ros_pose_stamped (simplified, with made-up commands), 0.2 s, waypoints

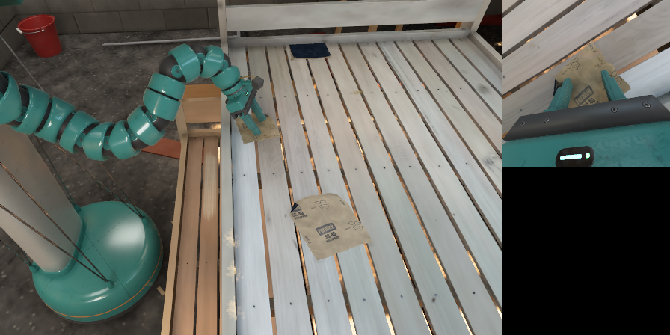R 723 -41 465, 49 -16 -86, -31 -95 0, 54. Camera 662 -840 1144, 3 68 -73, 100 -6 -1
pose: {position: {x: 0.7228, y: -0.0412, z: 0.4650}, orientation: {x: 0.951, y: -0.152, z: 0.265, w: 0.042}}
gripper: {position: 0.0544}

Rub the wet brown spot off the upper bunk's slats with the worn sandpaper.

pose: {position: {x: 0.7213, y: -0.0214, z: 0.4575}, orientation: {x: 0.955, y: -0.147, z: 0.256, w: 0.041}}
gripper: {position: 0.0552}
